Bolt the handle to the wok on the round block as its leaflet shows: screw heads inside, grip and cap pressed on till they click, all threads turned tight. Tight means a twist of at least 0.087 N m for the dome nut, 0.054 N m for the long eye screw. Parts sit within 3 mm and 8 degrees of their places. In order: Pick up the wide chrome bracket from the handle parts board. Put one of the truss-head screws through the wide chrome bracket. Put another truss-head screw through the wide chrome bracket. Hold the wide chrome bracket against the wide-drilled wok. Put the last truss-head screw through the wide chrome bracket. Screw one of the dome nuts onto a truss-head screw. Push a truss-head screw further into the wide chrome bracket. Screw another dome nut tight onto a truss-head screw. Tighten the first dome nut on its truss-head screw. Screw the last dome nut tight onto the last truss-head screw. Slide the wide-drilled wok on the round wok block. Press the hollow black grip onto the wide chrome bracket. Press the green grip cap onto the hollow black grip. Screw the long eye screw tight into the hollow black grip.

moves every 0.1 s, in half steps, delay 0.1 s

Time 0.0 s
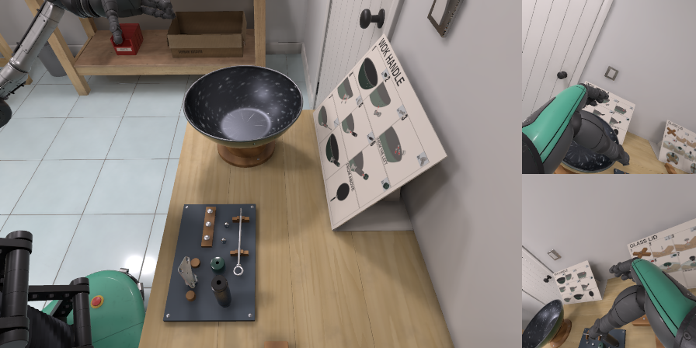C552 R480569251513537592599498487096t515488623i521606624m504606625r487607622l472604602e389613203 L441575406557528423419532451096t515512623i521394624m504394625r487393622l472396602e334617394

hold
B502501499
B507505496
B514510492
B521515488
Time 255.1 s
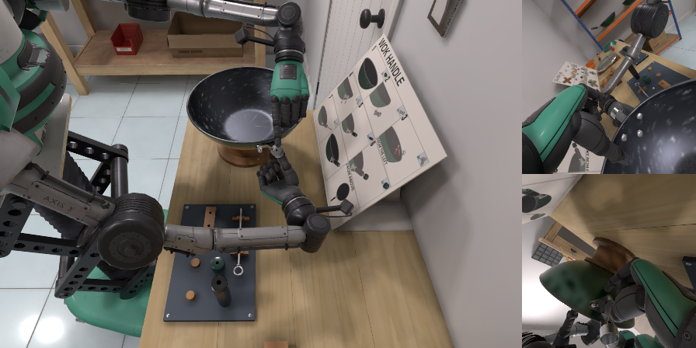C552 R508636374472447580470584545008t515530624i516563625m506544575r490540566l479539559e448613310 L510618372498596472507528596071t515512623i515396624m507456574r490460566l478461560e437574436

L501518497t500485501i500512501
Rt500501500 L500522496t500494500i500510500e503500488
L500522496500502500500t500496500e502496486
L500518496t500495500i500497499e503496488
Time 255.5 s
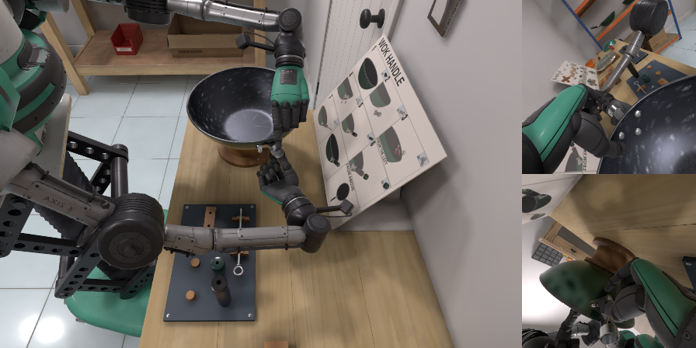C552 R508636374472447580470584545008t515530624i516563625m506544575r490540566l479539559e449612310 L510621372498596472507528596050t515497624i516409626m507456574r490460566l478461560e437575434

L500516496t500490500i500502500m500500498r500499498l501500498e502502490
L500512496t500498500i500501500m499500500r500500501l501500500e501502493
Rt500499500 L501512497t500496500i500507500m500500499r500500499l500500499e498502492
L499510498t500505500i500501500m500500501r500500501l500500501e499502494
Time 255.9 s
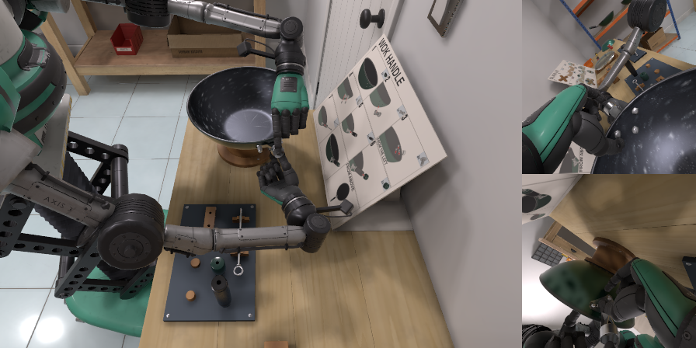C552 R508636374472447580470584545008t515531624i516563625m506544575r490540566l479539559e448613310 L510624371498596472508528596042t515491624i516410626m506456573r490460565l479461559e438575431

Lm500500501
Lt499504500
L500500500
hold
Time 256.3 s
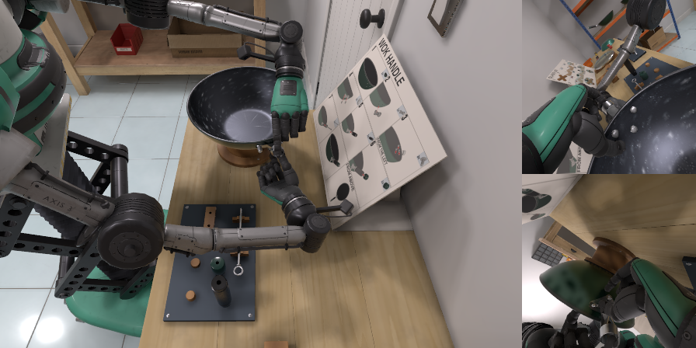C552 R508636374472447580470584545008t515530624i516563625m506544575r490540566l479539559e449613310 L510626371498596472508528596046t515495624i516412626m506456574r491460566l479461559e438575430

hold
Lt500497500i499502500
Lt500495500i499504500
Lt500495500
Lt500495500i500503500
Lt500495500i501504500
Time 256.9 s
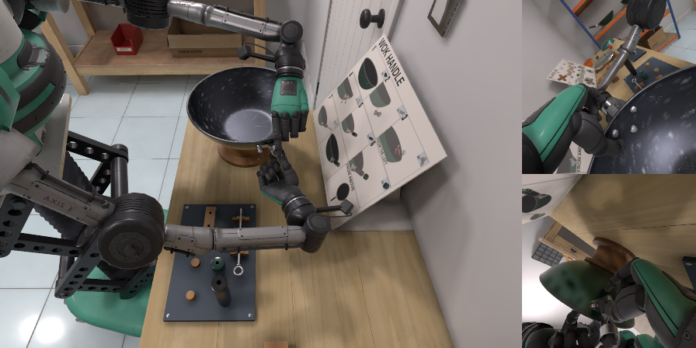C552 R508636374472447580470584545009t515530624i516563625m506544575r490540566l479539559e449613310 L510626371498596472507528596042t515493624i515415626m506456574r491460566l479461559e438575430

hold
Lt499496500i500499500
Lt499495500
hold
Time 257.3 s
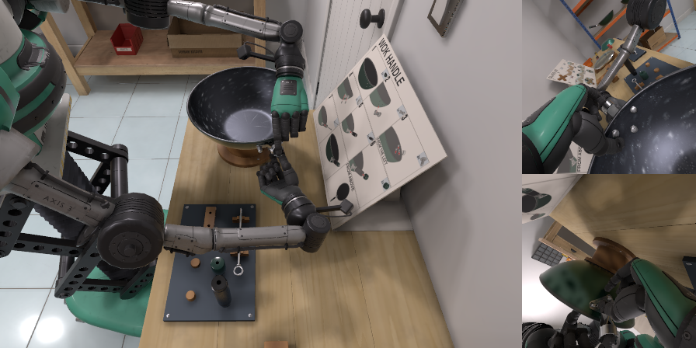C552 R508636374472447580470584545009t515530624i516563625m506544575r490540566l479539559e449613310 L510626371498596472507528596039t516490624i515417626m506456574r491460566l479461559e438575430

hold
Rt500501500 Li500499500
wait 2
Li500499500
hold
Lt498500500
Lt499496500i501504500
Lt499489499i501511499m500500497r499500498l500500498
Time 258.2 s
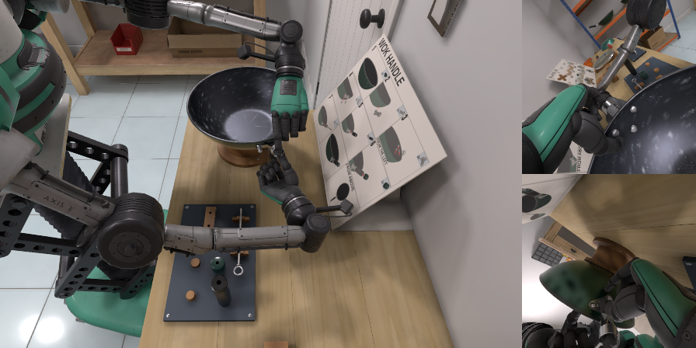C552 R508636374472447580470584545008t515530624i516563625m506544575r490540566l479539559e449613310 L510626371498596472507528596040t516490624i515413626m506456574r491460566l479461559e438575430

Lt499482498i501516499r500500497l501500497
Lt500482498i501515499m500500497r500500497
Lt499479497i501515498m500500497r500500497l501499497
Lm500500497r500500497
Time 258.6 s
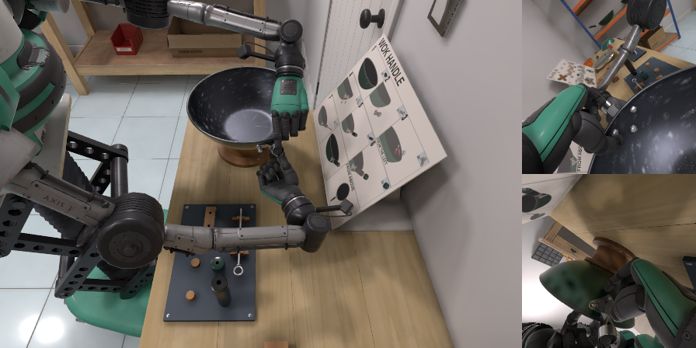C552 R507636374472447580470584545008t515531624i516563625m506544575r490540566l479539559e449613310 L510625371498596472507528596033t517487624i515421625m506456570r490460562l479461556e438575430

Lt499479496i502515498m500500497r500500497l500500498
Lt499479497m500500497r500500497l500500498
Lm500500497l500500498
Lt498480497m500500497r500499497l500499498
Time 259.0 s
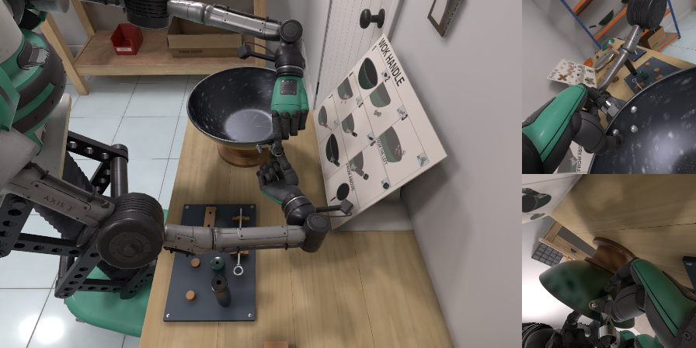C552 R507636374472447580470584545008t515531624i516563625m506544575r490540566l479539559e449613310 L510625371498596472507528596031t518486625i515423625m506456566r491460559l479460553e438575430

Lm500500497l500499498
Lm500499498
Lm500499498r499499499l500499499
Ll500499499
Lr499499499
Lr500498499
hold
Lt497480497
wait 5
Lt497480496
hold
hold
hold
hold
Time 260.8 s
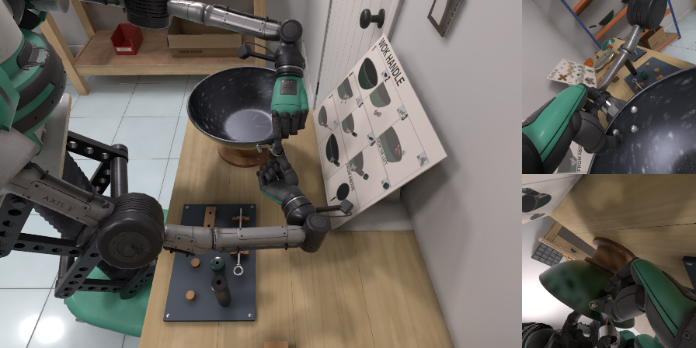C552 R507636374472447580470584545008t515531624i516563625m506544575r490540566l479539559e448613310 L510625371498596472507528596032t517486625i515423625m506455563r490457556l478458551e438575431

hold
hold
hold
hold
hold
Lt496480497
hold
hold
Lt496480496
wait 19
Lt495480496
hold
hold
Li502513499
hold
hold
hold
hold
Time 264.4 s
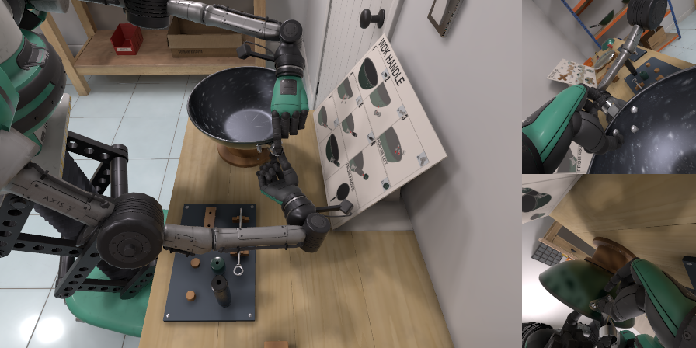C552 R507636374472447580470584545008t515531624i516563625m506544575r490540566l479539559e448613310 L510625371498596472507528596032t517486624i516422625m506455563r490457556l478458551e438575431

hold
hold
hold
hold
hold
hold
hold
Lt496480496
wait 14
Lt497480496
hold
hold
hold
hold
hold
R500506491t500498500i500502500
R498514481
R496520469
R490520460502498495500
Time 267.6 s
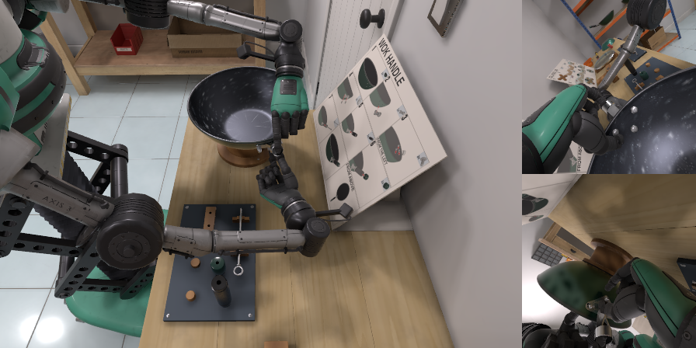C552 R507637371472447580470584545010t515529624i516564625m506544575r490540566l479539559e449612309 L510625371498596472507528596032t517485624i516422625m506455563r490457556l478458551e438575431

R480508450504492485500
R469492444505484473500
R462478445506480466500
R461474447506480466500e480502450
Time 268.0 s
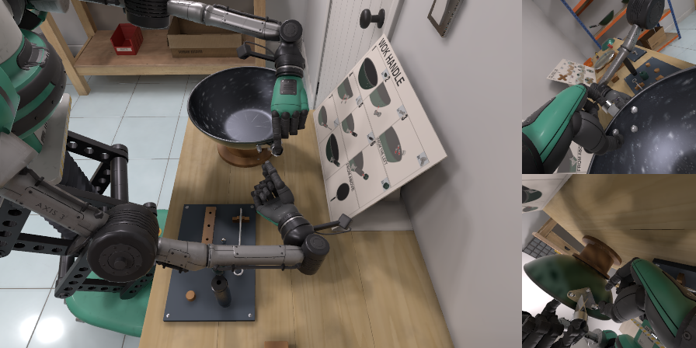C552 R502638361459450576478586545011t515529624i516564625m506544575r490540566l479539559e447613305 L510625371498596472507528596032t517485624i516422625m506455563r490457556l478458551e438575431

R463474451506480466500e484494443
R467476454508480465500e490486443
R472480460509480467500e495482453
R478486468509482467500e502478463
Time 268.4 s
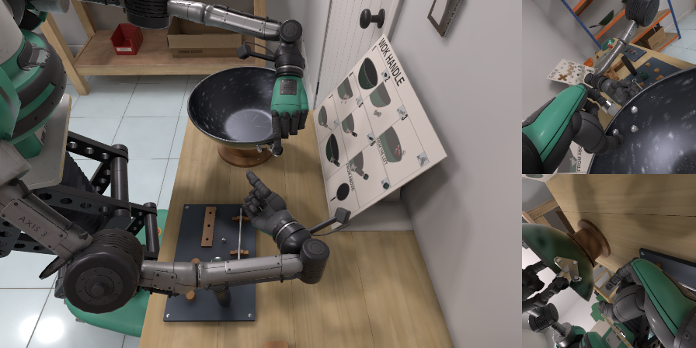C552 R493633351438459567494588547011t515529624i516564625m506544575r490540566l479539559e443612293 L510625371498596472507528596032t517485624i516422625m506455563r490457556l478458551e438575431

R484492476508482465500e507480477
R490496483508480465500e510478484
R495500489506480466500e514480489
R497502493506480466500e513484494
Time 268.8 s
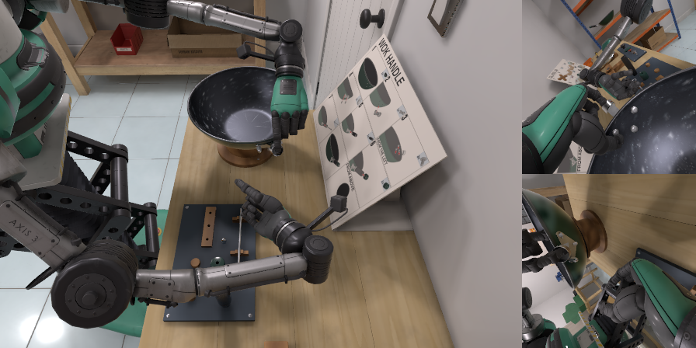C552 R489633345420475554509584553011t515529624i516564625m506544575r490540566l479539559e445607287 L510625371498596472507528596032t517485624i516422625m506455563r490457556l478458551e438575431

R497502493506482466500e509488496
R496502491506482466500
R496502491506482466500
R496504491506480466500
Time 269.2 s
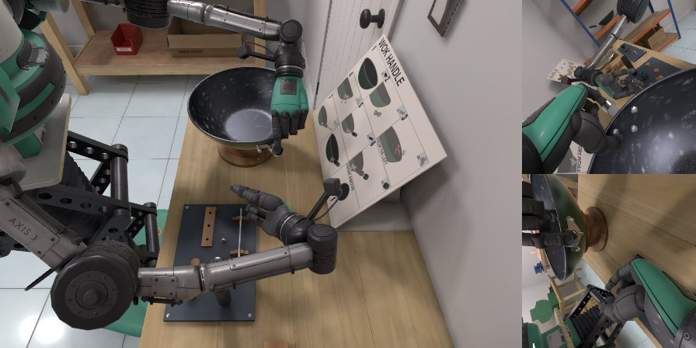C552 R488634344410491543520579558011t515529624i516564625m506544575r490540566l479539559e446605286 L510625371498596472507528596032t517485624i516422625m506455563r490457556l478458551e438575431

R494502492506480466500 Lt498480497
R494502492508480465500
R494502492509482467500 Lt498480496i500514499
R494502492507482468500
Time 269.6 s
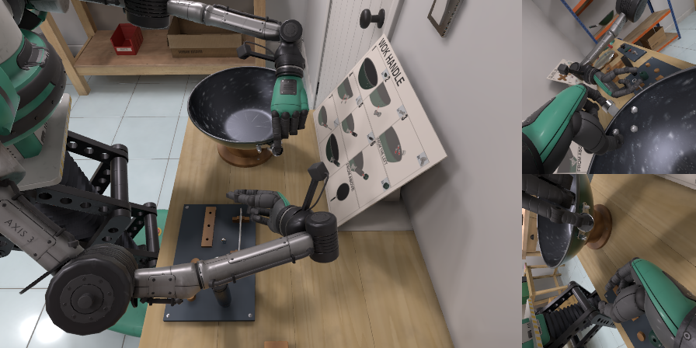C552 R486635341405512530530570565011t515529624i516564625m506544575r490540566l479539559e446604285 L510625371498596472507528596032t517485624i516422625m506455563r490457556l478458551e438575431

R494500492506482466500
R494502492506482466500
R494502492506482466500
R491502491506480466500
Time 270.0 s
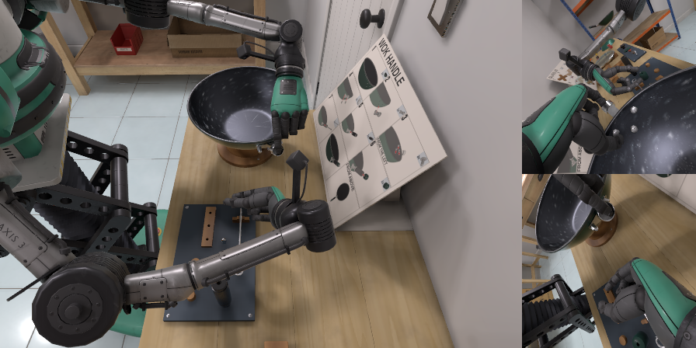C552 R485636339409536517537557573011t515529624i516564625m506544575r490540566l479539559e444603280 L510625371498596472507528596032t517486624i515422625m506455563r490457556l478458551e438575430

R491502491508480465500 Li502513499
R491502491509482467500
R491502491507482468500
R491502491506482466500
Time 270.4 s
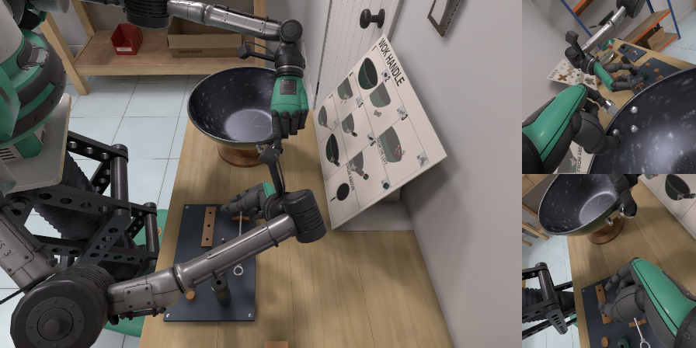C552 R484637337417555509538545581011t515529624i516564625m506544575r490540566l479539559e441602277 L510625371498596472507528596032t517486624i516422625m506455563r490457556l478458551e438575430

R489502492506480466500 Li501513499
R490502489508480465500
R490502489507482468500
R490502489507482468500
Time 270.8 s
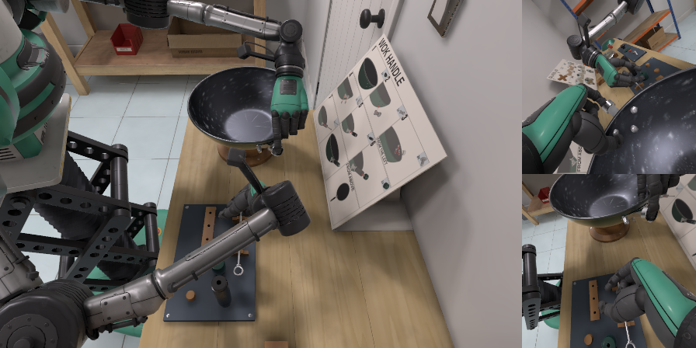C552 R482639335432573501536532588011t515529624i516564625m506544575r490540566l479539559e437600271 L510625371498596472507528596032t517486624i516422625m506455563r490457556l478458551e438575430

R489504490506482466500
R489504490508482465500e466492472
R489504490509482467500
R489504490507480468500
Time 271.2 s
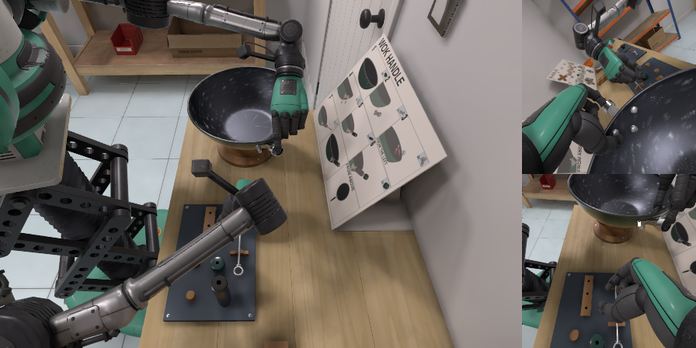C552 R480640333452588497530519593011t515529624i516564625m506544575r490540566l479539559e431598265 L510625371498596472507528596032t517486624i516422625m506455563r490457556l478458551e438575430

R489504487506480466500
R490504489507482468500
R492504493504490480500
R496502497501496493500
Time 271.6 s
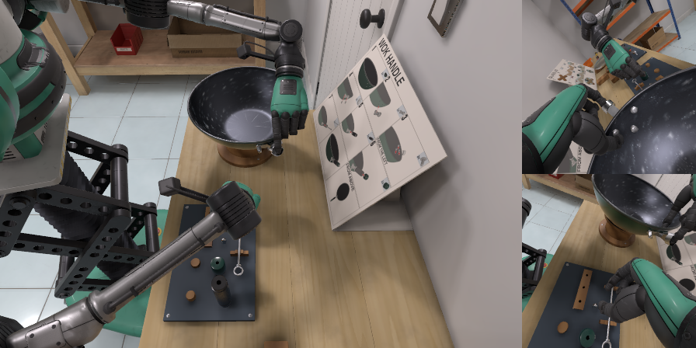C552 R479641331473596497521509597011t515529624i516564625m506544575r490540566l479539559e424595259 L510625371498596472507528596032t517486624i516422625m506455563r490457556l478458551e438575431

R502500499
hold
hold
R496502495503492488500
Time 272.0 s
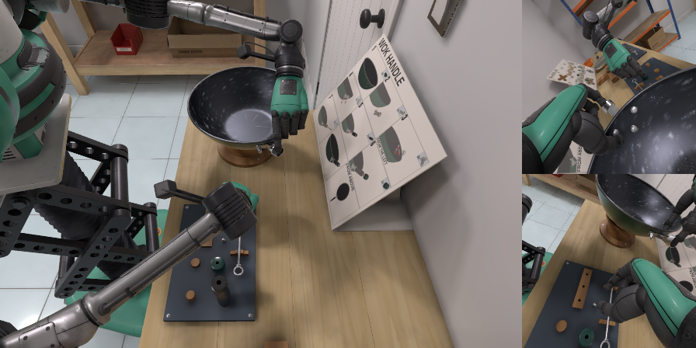C552 R479641331475597496520509598011t515529624i516564625m506544575r490540566l479539559e423594258 L510625371498596472507528596032t517485624i516422625m506455563r490457556l478458551e438575431

R491504491505486473500
R487508486506482466500
R488514488507482468500
R492530493505486478500
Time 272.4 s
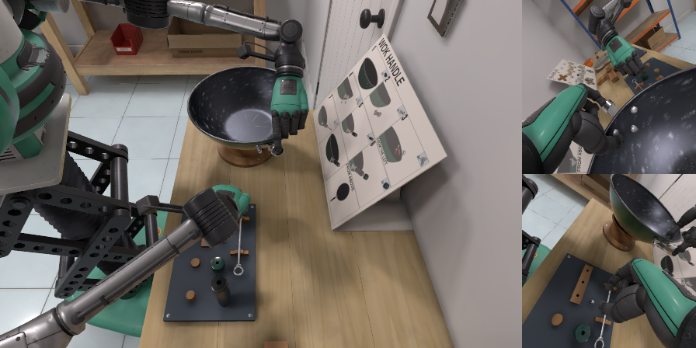C552 R477643329495600499510502599011t515529624i516564625m506544575r490540566l479539559e414593255 L510625371498596472507528596032t517485624i516422625m506455563r490457556l478458551e438575431

R496544497 Lt499480497
R499534498501498497500
hold
hold
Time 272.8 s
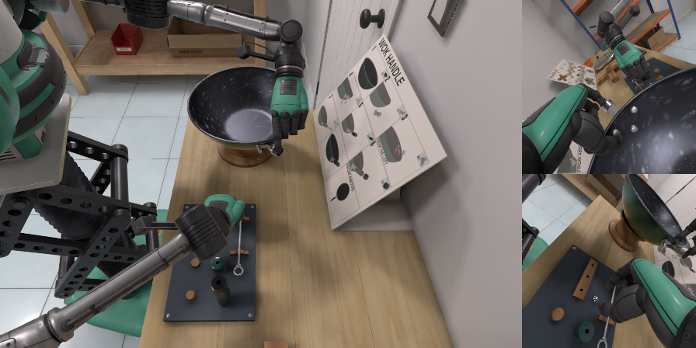C552 R477649328500600500507500600011t515529624i516564625m506544575r490540566l479539559e411595255 L510625371498596472507528596032t517485624i516422625m506455563r490457556l478458551e438575431

hold
hold
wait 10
R503506501i499501500
R503514501
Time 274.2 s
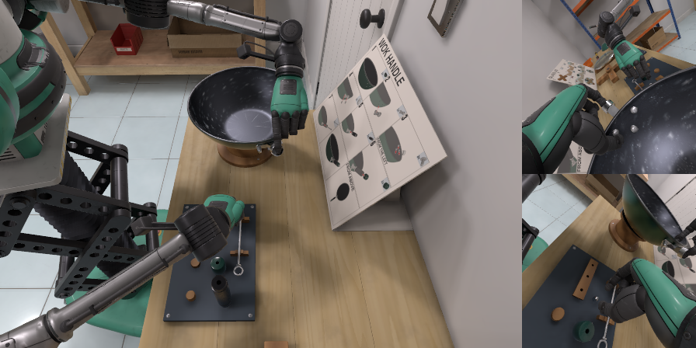C552 R477649328500600500507500600011t515529624i515564625m506544575r490540566l479539559e411595256 L510625371498596472507528596032t517485624i516422625m506455563r490457556l478458551e438575431

R501522502
R502528504
R504532503
R504530505
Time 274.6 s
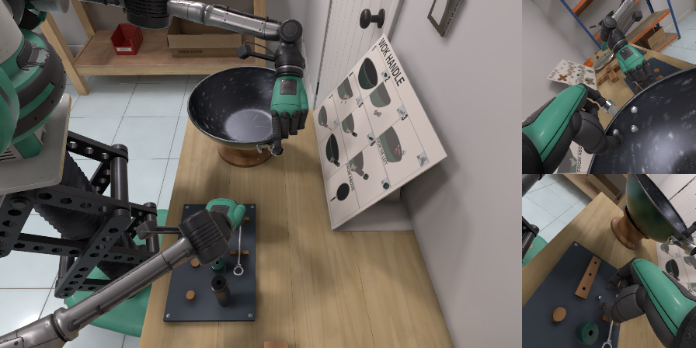C552 R477654329500600500507500600011t515529624i515565625m506544575r490540566l479539559e412596256 L510625371498596472507528596032t517485624i516422625m506455563r490457556l478458551e438575431

R502526504
R501518502
hold
hold
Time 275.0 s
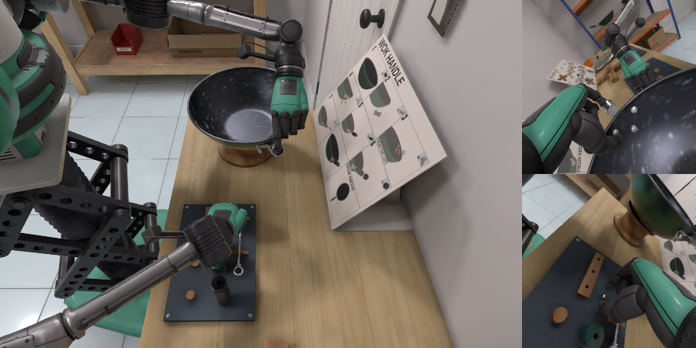C552 R478659329500600500507500600011t515529624i515565625m506544575r490540566l479539559e412599258 L510625371498596472507528596032t517485624i516422625m506455563r490457556l478458551e438575431

Lt500480496
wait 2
R500502500
R500504500
hold
R503504501
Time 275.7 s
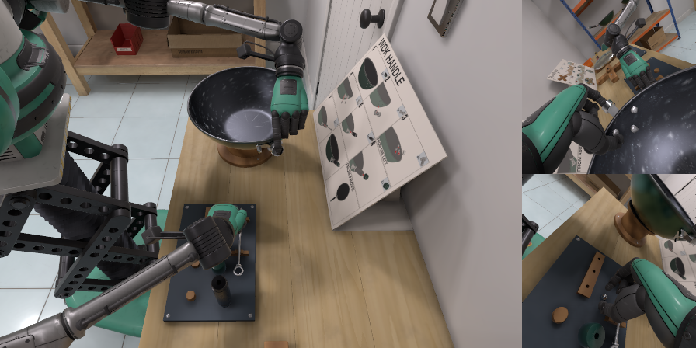C552 R477659329500600500507500600011t515529624i515565625m506544575r490540566l479539559e412599258 L510625371498596472507528596032t517485624i516422625m506455563r490457556l478458551e438575431

R503506501
R500506500
R500504500
R500504500t500499500
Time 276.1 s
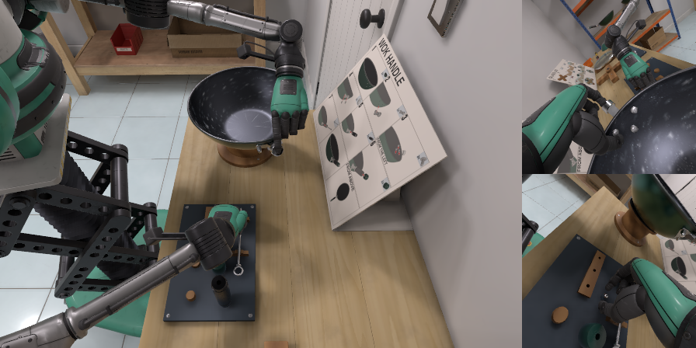C552 R478660330500600500507500600011t515529624i515565625m506544575r490540566l479539559e412599258 L510625371498596472507528596032t517485624i516422625m506455563r490457556l478458551e438575431

R500506500
R500500500 L502500499
hold
hold
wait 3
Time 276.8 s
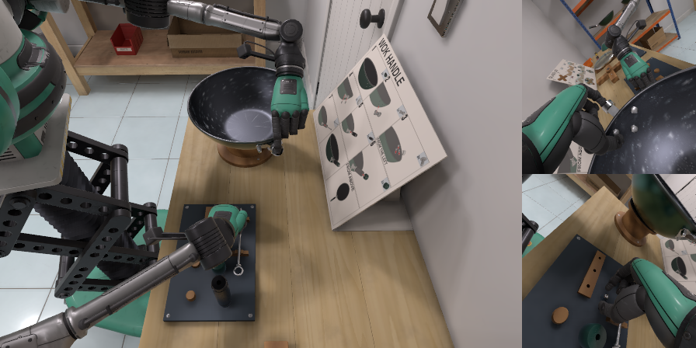C552 R478660330500600500507500600011t515528624i515565625m506544575r490540566l479539559e412599258 L510625371498596472507528596032t517485624i516422625m506455563r490457556l478458551e438575430

hold
R501500497t500505500i500496500
R500500496
Rt500505500i501495500
Rt500504500i501495500
Rt500504500i500496500
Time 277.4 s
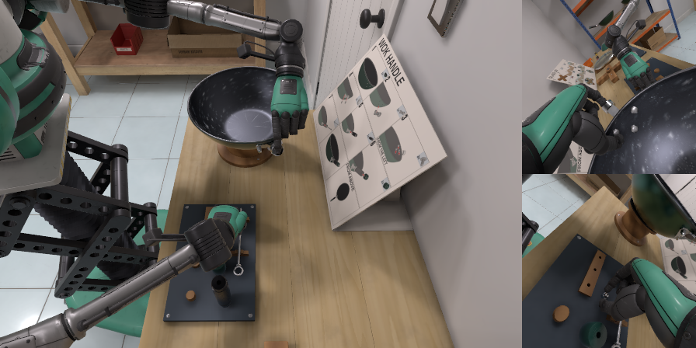C552 R478660329500600500507500600004t515533624i516560625m506544575r490540566l479539559e412599258 L510625371498596472507528596032t517485624i516422625m506455563r490457556l478458551e438575430

Rt500504500i500495500
Rt500505500i500495500
Rt500503499i500496499m500500499r500500499
Rt501508497i502493497m500500497r500500497l500501498
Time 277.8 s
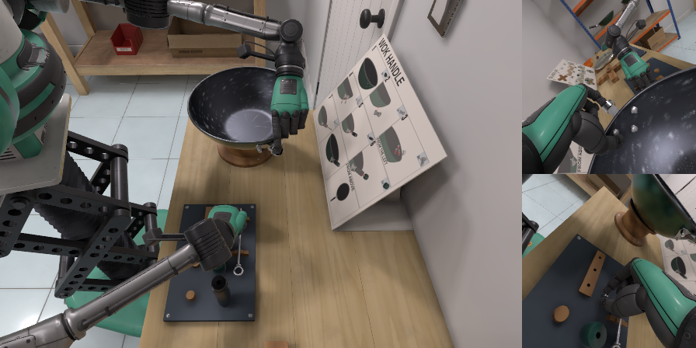C552 R478660329500600500507500600001t515535625i516557626m506544575r490540566l479539559e412599258 L510625371498596472507528596032t517485624i516422625m506455563r490457556l478458551e438575430

R500500500498502501500t501511495i502489495l501500497
R500500500t501511496m500500497r500500497l501501497
R500500500500500500500t501511497i502489496m500500497r500500497l501501497
Rm500500497r500500497
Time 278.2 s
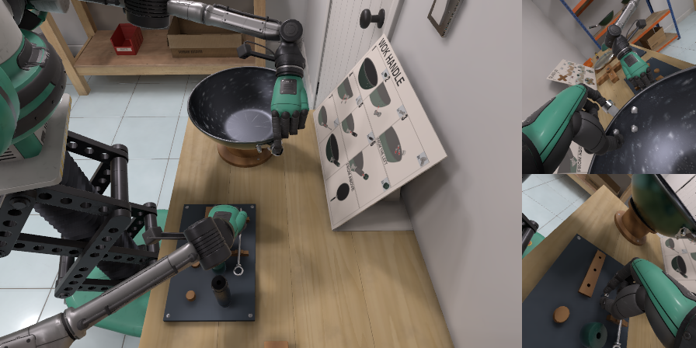C552 R477660329500600499508501600000t515536624i516556625m506544571r490540562l479540556e412599258 L510625371498596472507528596032t517485624i516422625m506455563r490457556l478458551e438575430

Rm500500497r500500497l500500498
Ri501489496m500500497r500500497l500500498
hold
Rm500500497r500501497l500501498
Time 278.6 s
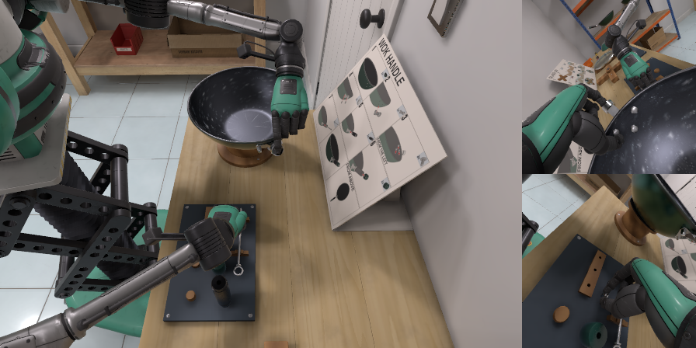C552 R477660329500600500507500600000t515536624i516556625m507544567r490540559l479540553e412599258 L510625371498596472507528596032t517485624i516422625m506455563r490457556l478458551e438575430

hold
hold
Rm500500497r499501499l500501499
hold
hold
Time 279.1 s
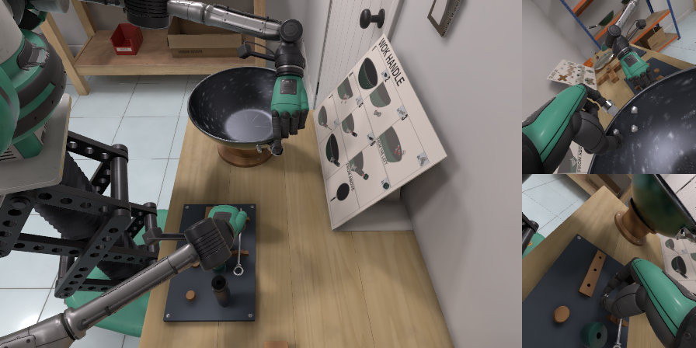C552 R477660329500600500507500600000t515536624i516556625m507544565r490541557l478541552e412599258 L510625371498596472507528596032t517485624i516422625m506455563r490457556l478458551e438575430

Rm500501499r500501499
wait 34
Lt499480497
hold
hold
Lt499480496
hold
hold
hold
hold
hold
hold
hold
hold
hold
hold
hold
hold
hold
hold
hold
hold
hold
hold
hold
hold
hold
hold
hold
hold
hold
hold
hold
R500492500
R500484500
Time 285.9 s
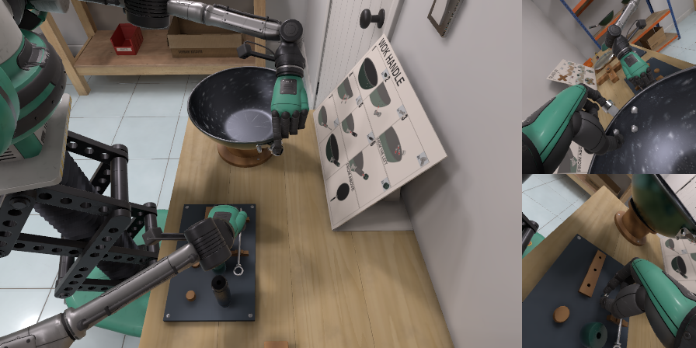C552 R477660329500600500507500600000t515536624i516556625m507545562r490543556l478542551e412599258 L510625371498596472507528596032t517485624i516422625m506455563r490457556l478458551e438575430

R503474501501500502500
R505470502500502504500
R512470507499510516500
R519478516498516528500
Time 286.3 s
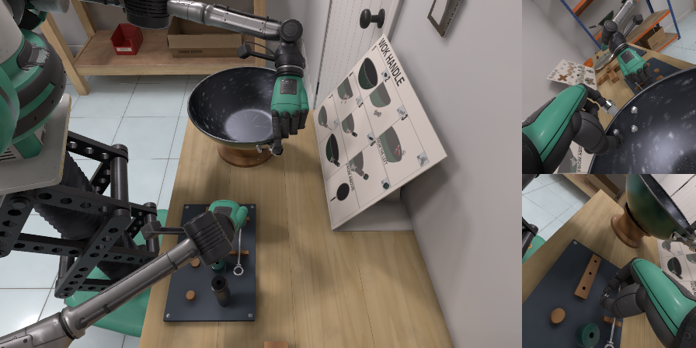C552 R478655330498600500509501600000t515536624i516556625m507545562r490543556l478542551e413598257 L510625371498596472507528596032t517485624i516422625m506455563r490457556l478458551e438575430

R525486519497518535500
R526490521498518537500
R525490519498520537500
R523490520497520535500
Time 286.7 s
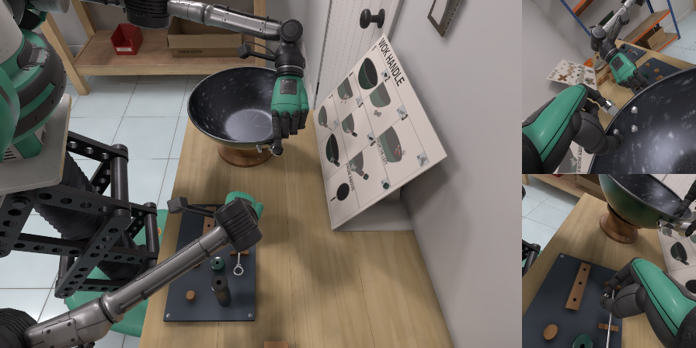C552 R482651334470595500523507597000t515536624i516556625m507545562r490543556l478542551e425602264 L510625371498596472507528596032t517485624i516422625m506455563r490457556l478458551e438575430

R522492518497520535500
R523492520497520535500t501512496i502490497
R524492517497520535500
R524492517496520533500
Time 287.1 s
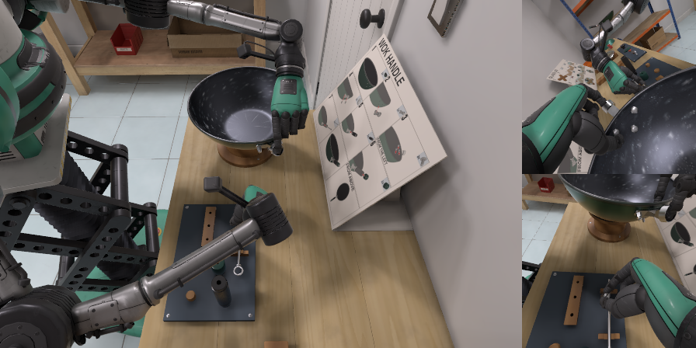C552 R486649337450587503532516593000t515537624i516557625m507545562r490543556l478542551e431604270 L510625371498596472507528596032t517485624i516422625m506455563r490457556l478458551e438575430

R522494518496520533500
R522494518499520534500
R522494518499520534500
R524494517496518533500
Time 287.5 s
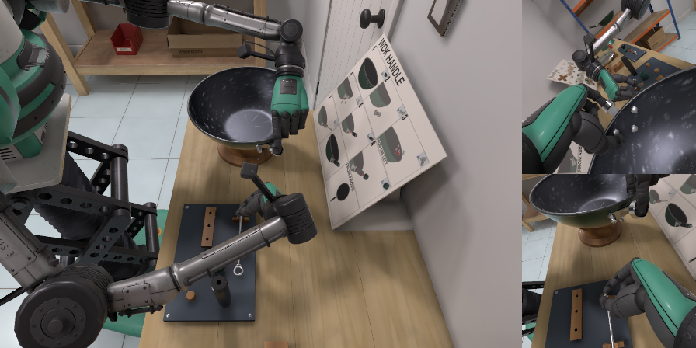C552 R490647342429570511541528587000t515537624i517557626m507545562r490543556l478542551e440606280 L510625371498596472507528596032t517485624i516422625m506455563r490457556l478458551e438575430

R522494518497518535500
R521494516497520535500
R521494516497520535500
R521494516496520533500
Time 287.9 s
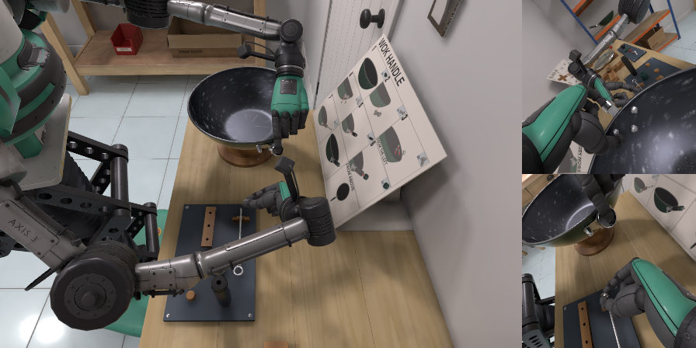C552 R494646345417553519544539581000t515537624i517557626m507545562r490543556l478542551e445606287 L510625371498596472507528596032t517485624i516422625m506455563r490457556l478458551e438575430

R519494517496520533500
R519496516497520535500
R519496517497520535500
R519496517497518535500
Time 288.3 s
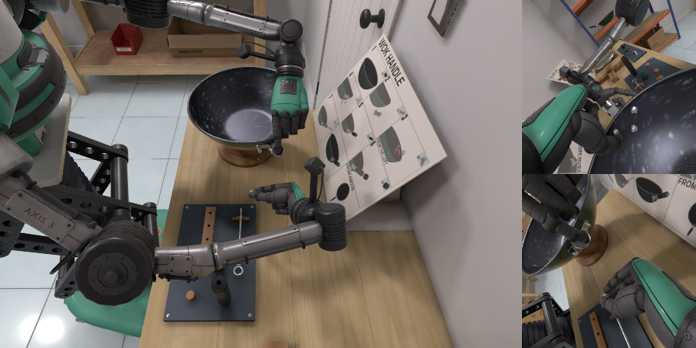C552 R498644350410529532543554573000t515537624i517557626m507545562r490543556l478542551e452605296 L510625371498596472507528596032t517485624i516422625m506455563r490457556l478458551e438575430

R519494516497518535500
R519494516497520535500
R519494516497520535500
R517494516497520535500
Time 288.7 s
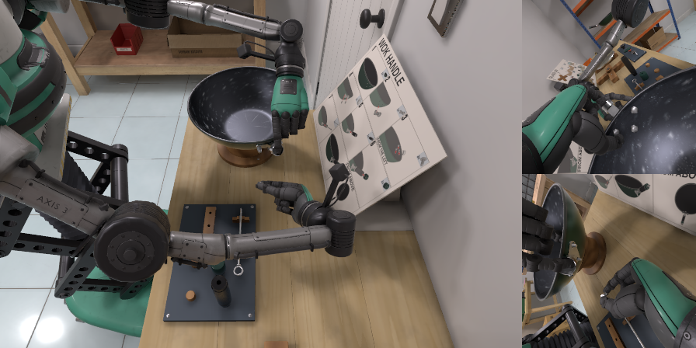C552 R502642353411507544538565566000t515537624i517557626m507545562r490543556l478542551e456603303 L510625371498596472507528596032t517485624i516422625m506455563r490457556l478458551e438575430

R517494516497520535500
R517494516497520535500
R515496517497518535500
R515496517497518535500t501510497i501488496
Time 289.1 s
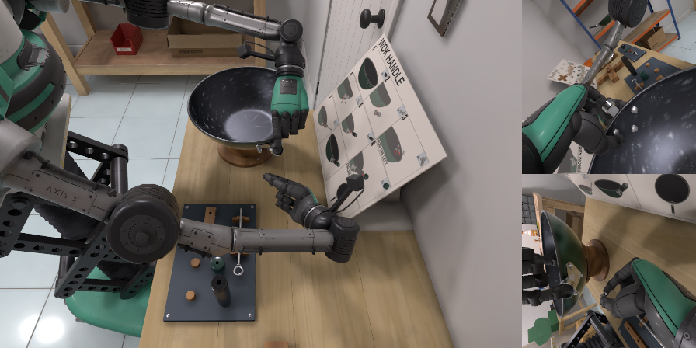C552 R505640357418487556529575559000t515537624i517557626m507545562r490543556l478542551e459600308 L510625371498596472507528596032t517485624i516422625m506455563r490457556l478458551e438575430

R515496517497520535500
R513494518497520535500
R510496517497520535500
R511496519497520535500
